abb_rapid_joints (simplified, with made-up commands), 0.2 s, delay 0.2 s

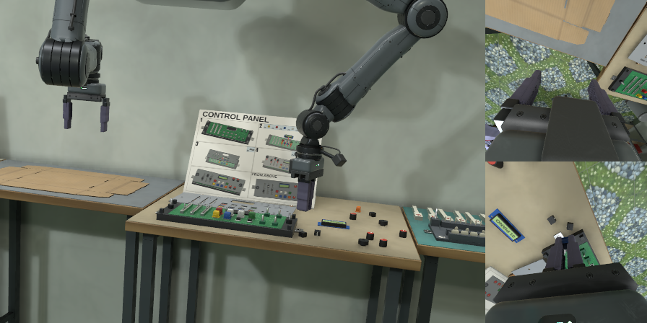R joints 23 70 -102 116 -16 -43 41, 108 -327 80, 0 0 -100, -90 44 0, 11. L joints -30 -5 10 130 5 -100 -16, 253 300 216, 0 0 -100, 0 -100 0, 94. Torso joints 658. Base. Camera -1247 -235 401, 99 5 -16, 7 -99 8
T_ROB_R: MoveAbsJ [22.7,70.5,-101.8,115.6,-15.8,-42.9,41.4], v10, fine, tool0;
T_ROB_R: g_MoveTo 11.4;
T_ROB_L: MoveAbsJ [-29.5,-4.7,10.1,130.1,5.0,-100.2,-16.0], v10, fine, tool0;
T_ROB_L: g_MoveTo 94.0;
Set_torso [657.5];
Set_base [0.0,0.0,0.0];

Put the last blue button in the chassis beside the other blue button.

T_ROB_R: MoveAbsJ [23.8,53.3,-100.5,115.2,-28.4,-56.5,43.9], v400, fine, tool0;
T_ROB_R: g_MoveTo 0.4;
T_ROB_L: MoveAbsJ [-29.5,-4.7,10.1,130.3,5.0,-100.5,-16.1], v10, fine, tool0;
Set_torso [656.0];
